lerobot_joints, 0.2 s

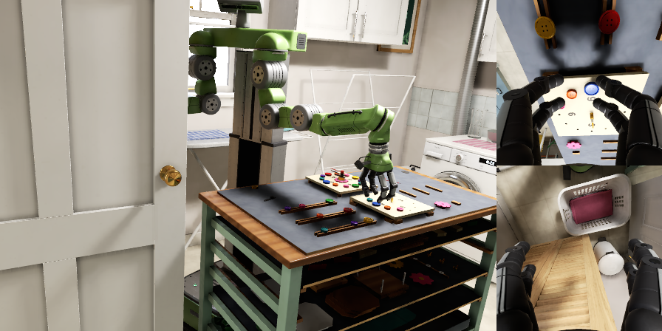R joints 20 -13 88 44 73 -162 -8, 477 -341 103, 0 0 -100, 49 87 0, 126, tips 18 -74 147, 18 74 147, -18 74 147, -18 -74 147. L joints 78 21 65 19 37 -128 32, 157 738 82, -14 7 -99, -41 -91 -1, 42, tips 18 29 146, 18 -29 146, -18 -28 146, -18 28 146. Torso joints 733. Base. Camera 1425 1238 522, -74 -62 -27, -65 76 6
{"right_j1.pos": 19.9, "right_j2.pos": -13.3, "right_j3.pos": 87.6, "right_j4.pos": 43.5, "right_j5.pos": 72.7, "right_j6.pos": -162.2, "right_j7.pos": -7.7, "right_grip.pos": 100, "right_thumb_x.pos": 18.4, "right_thumb_y.pos": -73.9, "right_thumb_z.pos": 146.6, "right_index_x.pos": 18.4, "right_index_y.pos": 73.7, "right_index_z.pos": 146.7, "right_middle_x.pos": -18.4, "right_middle_y.pos": 73.7, "right_middle_z.pos": 146.7, "right_ring_x.pos": -18.4, "right_ring_y.pos": -73.8, "right_ring_z.pos": 146.6, "left_j1.pos": 78.1, "left_j2.pos": 21.0, "left_j3.pos": 65.0, "left_j4.pos": 18.8, "left_j5.pos": 37.1, "left_j6.pos": -128.2, "left_j7.pos": 31.7, "left_grip.pos": 33, "left_thumb_x.pos": 18.3, "left_thumb_y.pos": 29.3, "left_thumb_z.pos": 146.3, "left_index_x.pos": 18.4, "left_index_y.pos": -28.5, "left_index_z.pos": 146.3, "left_middle_x.pos": -18.4, "left_middle_y.pos": -28.4, "left_middle_z.pos": 146.4, "left_ring_x.pos": -18.4, "left_ring_y.pos": 28.4, "left_ring_z.pos": 146.3, "t1.pos": 733.1, "forward.pos": 0.0, "left.pos": 0.0, "turn_left.pos": 0.0}

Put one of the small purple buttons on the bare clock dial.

{"right_j1.pos": 19.7, "right_j2.pos": -13.5, "right_j3.pos": 87.7, "right_j4.pos": 43.7, "right_j5.pos": 72.7, "right_j6.pos": -162.2, "right_j7.pos": -7.6, "right_grip.pos": 100, "right_thumb_x.pos": 18.4, "right_thumb_y.pos": -73.8, "right_thumb_z.pos": 146.7, "right_index_x.pos": 18.4, "right_index_y.pos": 73.6, "right_index_z.pos": 146.7, "right_middle_x.pos": -18.4, "right_middle_y.pos": 73.6, "right_middle_z.pos": 146.7, "right_ring_x.pos": -18.4, "right_ring_y.pos": -73.7, "right_ring_z.pos": 146.6, "left_j1.pos": 72.2, "left_j2.pos": 10.6, "left_j3.pos": 75.5, "left_j4.pos": 19.6, "left_j5.pos": 39.6, "left_j6.pos": -132.9, "left_j7.pos": 44.7, "left_grip.pos": 34, "left_thumb_x.pos": 18.2, "left_thumb_y.pos": 29.8, "left_thumb_z.pos": 146.2, "left_index_x.pos": 18.4, "left_index_y.pos": -29.8, "left_index_z.pos": 146.0, "left_middle_x.pos": -18.4, "left_middle_y.pos": -29.4, "left_middle_z.pos": 146.3, "left_ring_x.pos": -18.4, "left_ring_y.pos": 29.4, "left_ring_z.pos": 146.2, "t1.pos": 733.7, "forward.pos": 0.0, "left.pos": 0.0, "turn_left.pos": 0.0}
